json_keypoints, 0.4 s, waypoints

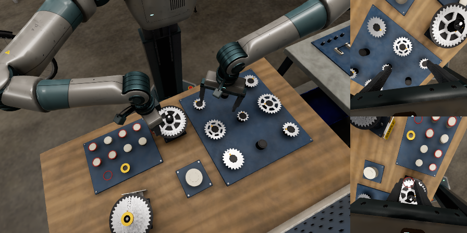R 517 -204 161, 4 1 -100, -97 -26 -4, 39. L 502 74 151, 0 0 -100, -63 -78 0, 124. Base. Camera 797 -178 799, -42 9 -90, 33 94 -6
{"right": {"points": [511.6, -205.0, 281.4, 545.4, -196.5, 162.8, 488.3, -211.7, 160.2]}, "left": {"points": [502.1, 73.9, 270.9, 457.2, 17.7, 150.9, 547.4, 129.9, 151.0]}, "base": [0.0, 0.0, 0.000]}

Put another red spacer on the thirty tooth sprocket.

{"right": {"points": [472.4, -136.9, 276.5, 488.5, -132.3, 157.3, 469.2, -137.5, 156.2]}, "left": {"points": [516.0, 184.2, 237.1, 468.8, 129.9, 117.1, 562.5, 239.2, 117.2]}}
